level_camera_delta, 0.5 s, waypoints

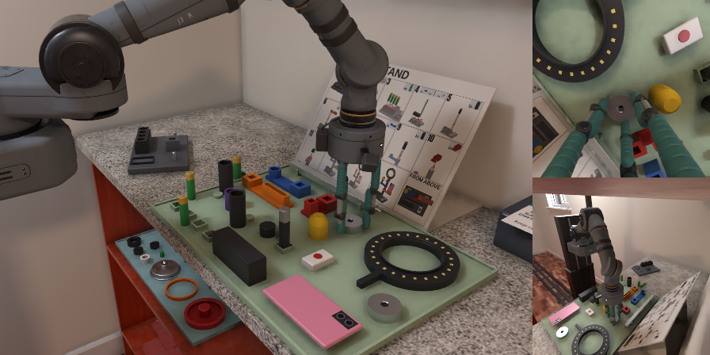R 160 479 820, 0 100 0, -66 0 -75, 47. Camera 1386, 0 43 90, 100 1 0

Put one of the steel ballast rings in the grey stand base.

R500463500500500500494
